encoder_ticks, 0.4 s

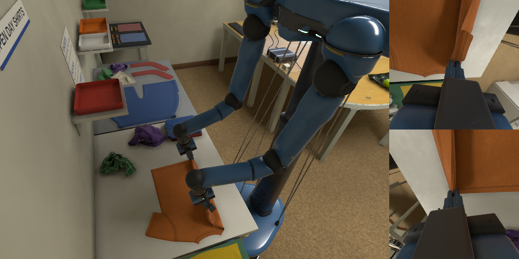R joints -10 2 81 3 -98 -79, 380 -150 50, -26 0 -97, 97 -1 -26, 4. L joints -8 7 84 2 -106 -83, 414 165 94, -26 0 -96, -96 1 26, 4. Torso joints 816. Base. Camera 659 623 1023, -26 -68 -68, -94 33 3
1931,2075,2969,2080,934,1145,4,1962,2123,3002,2068,846,1104,4,816,0,0,2048

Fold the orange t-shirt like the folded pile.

1938,2121,2879,2089,926,1137,5,1969,2237,2768,2069,918,1095,0,816,0,0,2048
